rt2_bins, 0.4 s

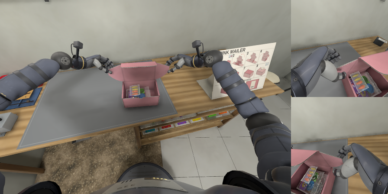R 639 -162 194, 0 74 -67, 100 -1 0, 43, tips 15 18 125, 24 76 126, 6 76 125, -10 40 66, -21 38 59. L 643 172 198, -1 -74 -67, -100 1 0, 45, tips 14 -17 125, 21 -77 125, 4 -77 125, -12 -77 122, -27 -79 110. Base. Head -3 52. Camera 125 -3 578, 62 -3 -78, -5 -100 0

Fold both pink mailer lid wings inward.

0 128 131 127 128 128 128 141 128 128 128 128 128 128 128 128 128 128 128 128 128 128 128 128 124 125 128 128 128 137 128 128 128 128 128 128 128 128 128 128 128 128 128 128 128 128 128 128 128 128
